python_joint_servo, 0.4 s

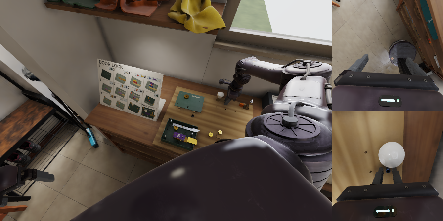R joints 60 76 -92 53 -61 12 -150, 364 -656 38, -1 0 -100, 65 -76 0, 25. L joints -10 120 10 136 -67 19 146, 333 309 265, 0 0 -100, 0 -100 0, 110. Torso joints 798. Base. Head -30 56. Camera 116 -38 697, 49 -28 -83, -50 -86 0
right.servo_j([1.053, 1.329, -1.598, 0.929, -1.067, 0.208, -2.620])
right.gripper.move(0.025)
left.servo_j([-0.181, 2.091, 0.181, 2.380, -1.167, 0.326, 2.543])
left.gripper.move(0.110)
torso.move(0.798)
base.move(0.000, 0.000, 0.000)
head.move(-0.527, 0.969)

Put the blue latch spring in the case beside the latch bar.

right.servo_j([1.045, 1.325, -1.597, 0.923, -1.056, 0.211, -2.614])
right.gripper.move(0.000)
left.servo_j([-0.184, 2.091, 0.181, 2.380, -1.166, 0.324, 2.543])
head.move(-0.525, 0.969)
